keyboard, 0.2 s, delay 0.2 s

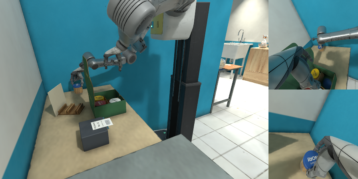R -457 382 1046, -5 98 -17, -95 1 31, 42, tips 12 11 134, 16 90 135, 7 49 68, -11 47 61. L -134 207 851, -5 98 20, 97 9 -22, 49, tips 11 -6 134, 16 -96 136, 7 -47 80, -11 -43 71. Base. Camera 467, -1 38 92, 100 2 0

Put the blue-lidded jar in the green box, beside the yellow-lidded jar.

R> d16 r19 s3 i1 j3 x15 L> a12 r27 w8 i3 l1 x1
